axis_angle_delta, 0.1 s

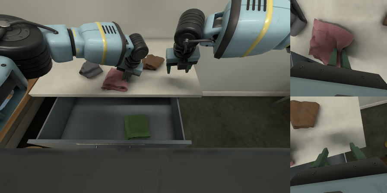R 561 -148 894, 25 -13 -96, -4 -99 13, 69. L 593 102 805, 10 35 -93, -7 -93 -36, 12. Base. Head 0 58. Camera 198 0 1249, 53 0 -85, 0 -100 0

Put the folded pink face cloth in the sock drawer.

right position: 0.0 0.0 0.0
left position: -0.2 0.6 2.0; rotation: -0.93 0.37 0.00 2.7; gripper: 0.6
base: 0.0 0.0 0.0
head: 0.0 -0.1
